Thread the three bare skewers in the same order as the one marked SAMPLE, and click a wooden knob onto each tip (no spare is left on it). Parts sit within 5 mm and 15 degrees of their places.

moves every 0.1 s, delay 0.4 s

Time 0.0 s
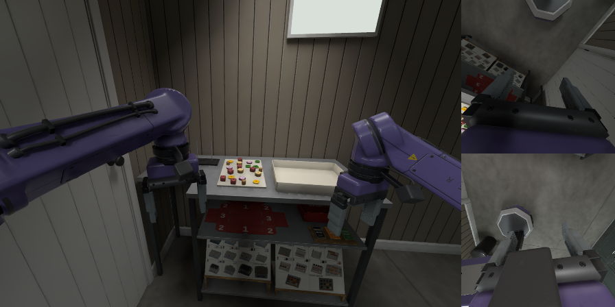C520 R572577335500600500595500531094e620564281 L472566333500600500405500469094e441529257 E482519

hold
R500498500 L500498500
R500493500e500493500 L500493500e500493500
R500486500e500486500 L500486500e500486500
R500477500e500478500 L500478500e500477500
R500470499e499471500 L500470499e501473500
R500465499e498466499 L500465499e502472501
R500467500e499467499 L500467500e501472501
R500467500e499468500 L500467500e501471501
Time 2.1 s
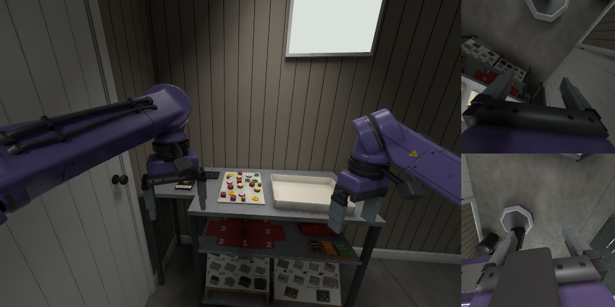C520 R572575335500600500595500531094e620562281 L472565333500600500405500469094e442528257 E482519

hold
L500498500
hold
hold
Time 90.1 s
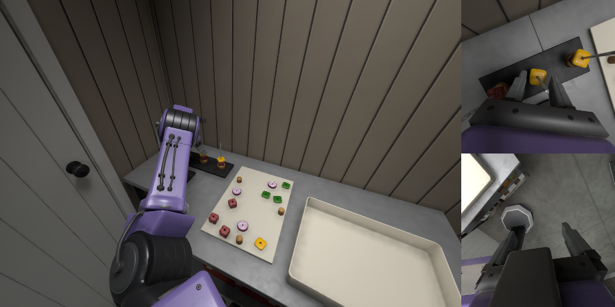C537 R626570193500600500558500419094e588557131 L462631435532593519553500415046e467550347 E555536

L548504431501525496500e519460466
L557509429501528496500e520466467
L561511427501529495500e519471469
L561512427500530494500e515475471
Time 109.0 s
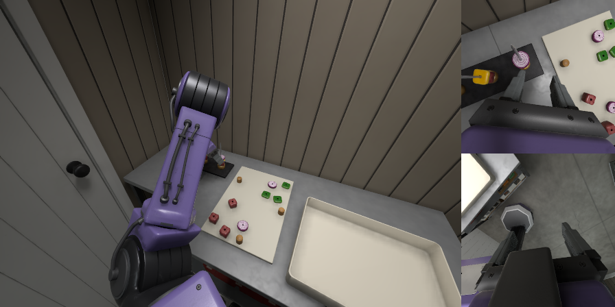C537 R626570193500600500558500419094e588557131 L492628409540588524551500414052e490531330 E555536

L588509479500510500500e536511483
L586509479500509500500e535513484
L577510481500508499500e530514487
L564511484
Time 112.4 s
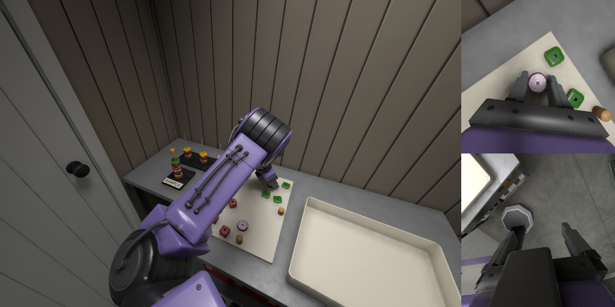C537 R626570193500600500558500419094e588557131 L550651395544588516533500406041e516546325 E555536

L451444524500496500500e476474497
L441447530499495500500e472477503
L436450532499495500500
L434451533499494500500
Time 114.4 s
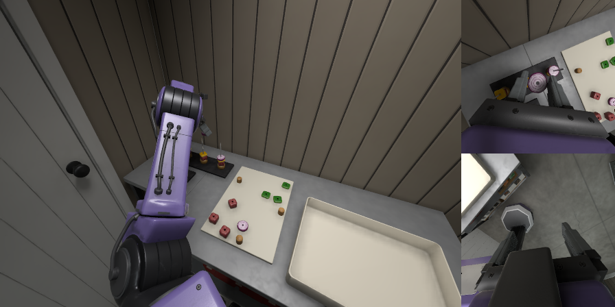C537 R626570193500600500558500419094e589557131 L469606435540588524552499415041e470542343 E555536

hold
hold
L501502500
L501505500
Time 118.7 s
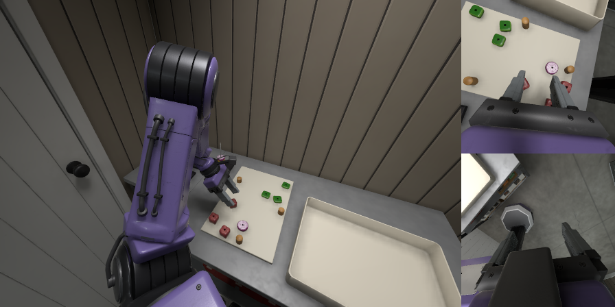C537 R626570193500600500558500419094e588557131 L507632352554582480464500407052e486518315 E555536

L502520497
hold
hold
hold
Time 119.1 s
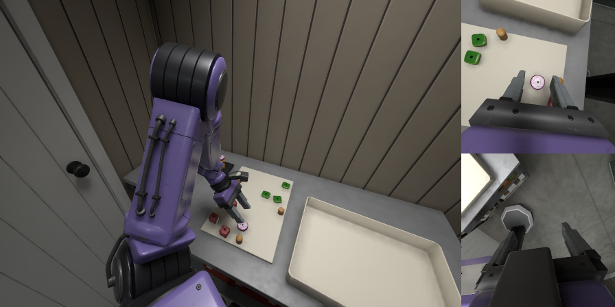C537 R626570193500600500558500419094e588557131 L513638342554581476458500409052e487520318 E555536

hold
hold
L500508500
L499515499500500501500e505510512
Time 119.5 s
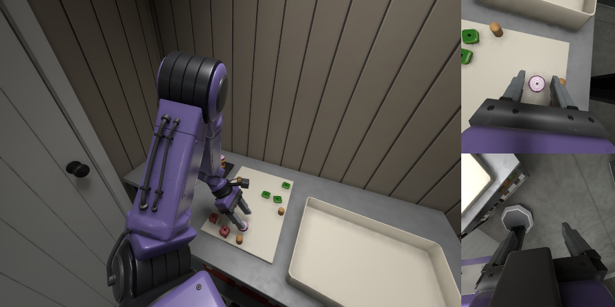C537 R626570193500600500558500419094e588557131 L514642342554581476458500409052e487521320 E555536

L499522499e505514518
L499523499500500501497e504515518
L500520500e502513516
L500514500500500500497e501510511
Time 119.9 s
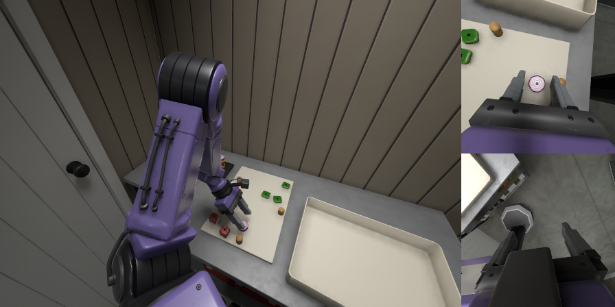C537 R626570193500600500558500419094e588557131 L514644342554581476458500409052e487522322 E555536

L500508500
L500503500500500500497
L500501500
L500500500500500500497
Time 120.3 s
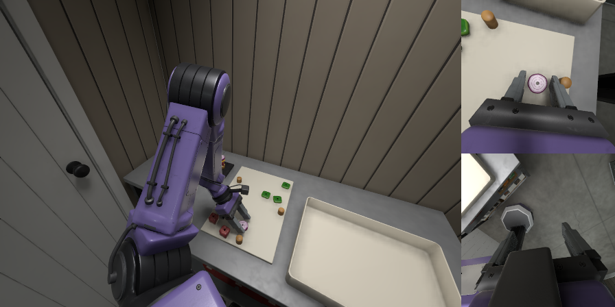C537 R626570193500600500558500419094e588557131 L514650341553581475458500409046e488527327 E555536

hold
L500500500500500500497
hold
L500500500500500500497
hold
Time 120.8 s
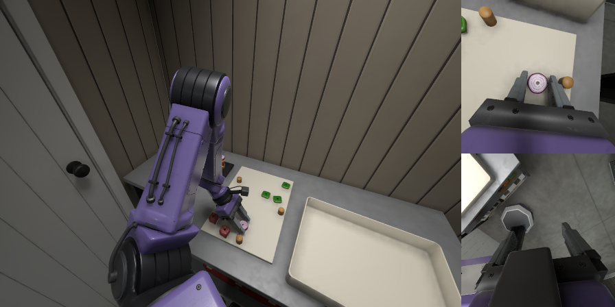C537 R626570193500600500558500419094e588557131 L514651341553581475458500409041e488527327 E555536

hold
L500489500
L499477501500499500497
L494462508500497500500
L488454518500493500500e492475467
L477454535500486500500e488480474
L467459551500480500500e485487485
L459465563500475500500e487494496
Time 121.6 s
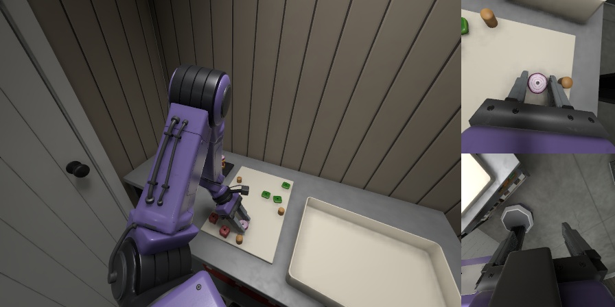C537 R626570193500600500558500419094e588557131 L514648341553581476458500409041e487524323 E555536

L455468569500472500500e493500503
L454469571500470500500e494502506
L453469571500469500500e491503508
L454468571501468500500e487503509
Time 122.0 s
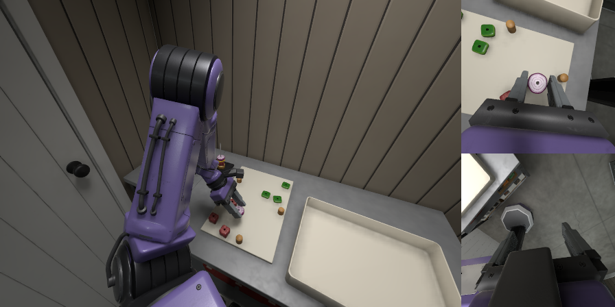C537 R626570193500600500558500419094e588557131 L507634352556581483472500404041e484518317 E555536

L453468571501467500500e486504510
L453469571501467500500e487505511
L452469572500466500500e489507513
L452470572500466500500e490509516
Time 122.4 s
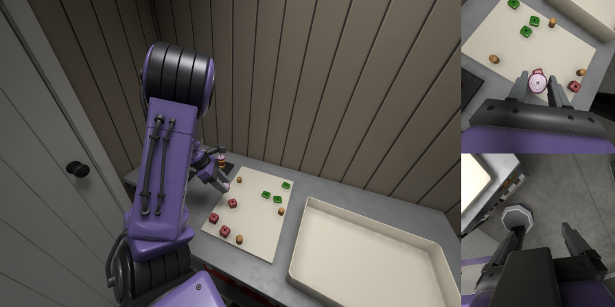C537 R626570193500600500558500419094e588557131 L491624376558581503506500400041e481519319 E555536

L452470572501466500500e491512518
L452473572501467500500e492516522
L451476573501468500500e491520525
L451481574501468500500e490526530
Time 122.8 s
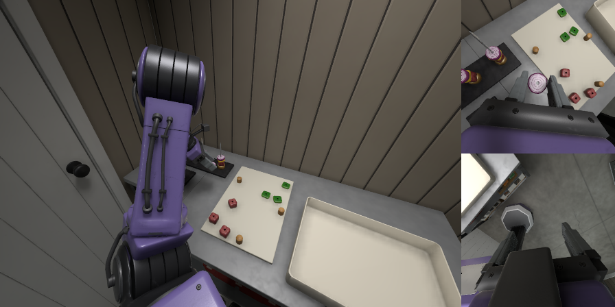C537 R626570193500600500558500419094e589557131 L479615394555581520536500407041e477521323 E555536

L450486575501469500500e487532534
L451492574501471500500
L453496571501473500500
L459502561501478500500
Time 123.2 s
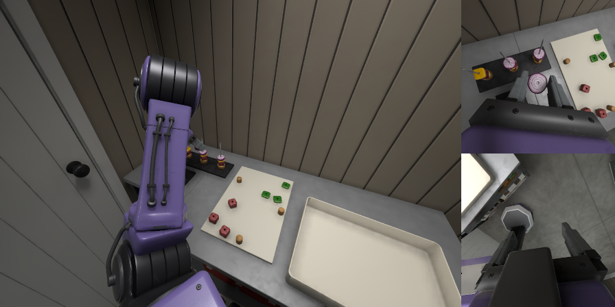C537 R626570193500600500558500419094e588557131 L462606419543581539568499427041e474526330 E555536

L467506549501484500500
L477512534
L486514522501495501500
L492512512
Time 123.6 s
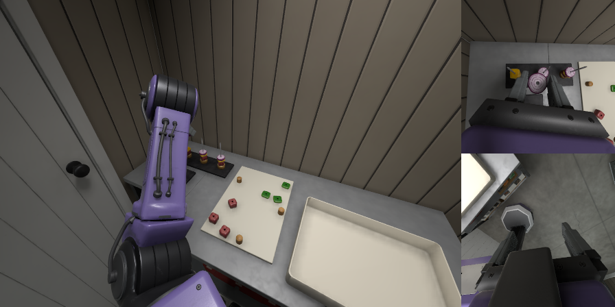C537 R626570193500600500558500419094e588557131 L449604438532581549584499446041e468538340 E555536

hold
L499503502501500500500
hold
hold
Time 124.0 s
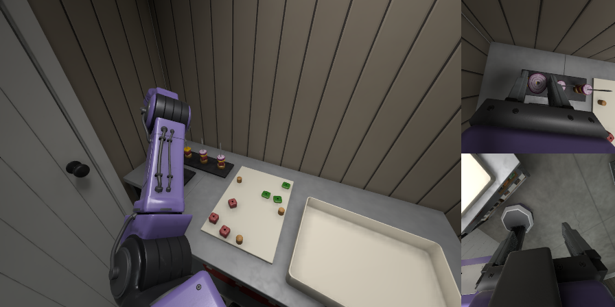C537 R626570193500600500558500419094e589557131 L442608449526581552590500456041e464547346 E555536

hold
L500503500
L500506500
L500511500
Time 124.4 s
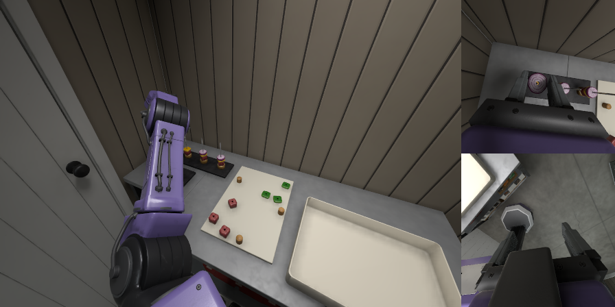C537 R626570193500600500558500419094e588557131 L441609449526581553590500456041e463548346 E555536

L500517500
L500528500
L500540500
L500552500
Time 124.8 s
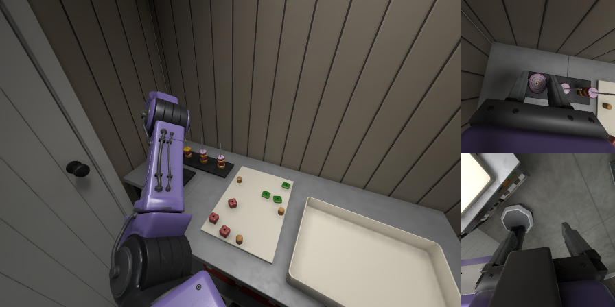C537 R626570193500600500558500419094e588557131 L441610449526581553590500456041e463548346 E555536

L500558500
L500552500
L500539500
L500523499
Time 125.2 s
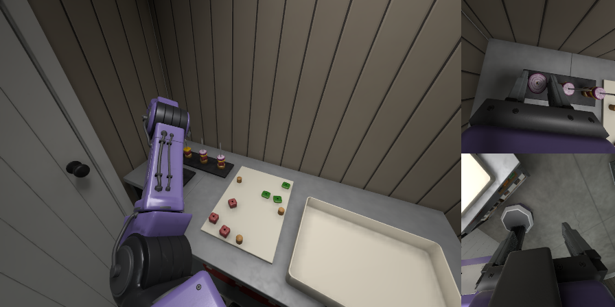C537 R626570193500600500558500419094e588557131 L441622449526581553590500456041e462552348 E555536

L500511499500500500511
hold
L500501500
hold
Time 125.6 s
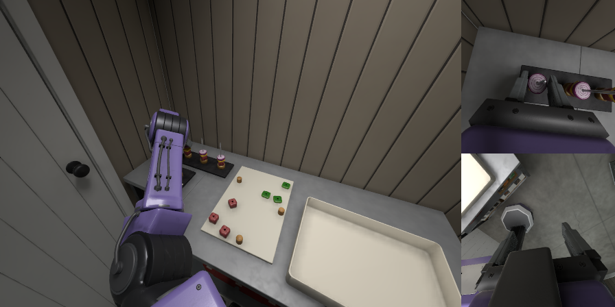C537 R626570193500600500558500419094e588557131 L441634449526581553590500456041e460558350 E555536

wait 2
L499489497e505493498
L496476492
L490461478
L485451463
